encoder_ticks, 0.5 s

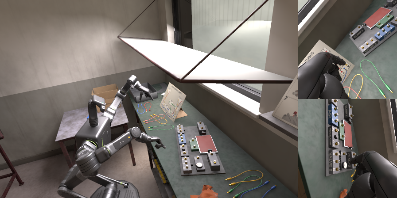R joints 143 49 -116 111 86 -53 4, 543 -188 205, 39 -30 -87, 61 79 1, 72, tips 15 -12 123, 15 106 124, 6 44 74, -10 40 67, -21 39 60. L joints 154 78 -96 108 97 -99 31, 397 388 306, 0 0 -100, -100 0 0, 72, tips 15 12 123, 15 -106 124, 6 -44 74, -10 -40 66, -21 -39 60. Torso joints 178. Base. Camera 706 -1105 1025, -17 89 -42, 98 13 -13
3672,2609,732,3313,3027,1441,2096,72,15,-12,123,15,106,124,6,44,74,-10,40,67,-21,39,60,3795,2930,958,3277,3150,922,2400,72,15,12,123,15,-106,124,6,-44,74,-10,-40,66,-21,-39,60,178,0,0,2048

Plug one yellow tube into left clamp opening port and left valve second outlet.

3675,2610,733,3316,3027,1439,2098,72,15,-12,123,15,106,124,6,43,75,-10,40,66,-21,39,60,3797,2931,960,3279,3151,919,2401,72,15,12,123,15,-106,124,6,-43,75,-10,-40,66,-21,-39,60,178,122,4,2091
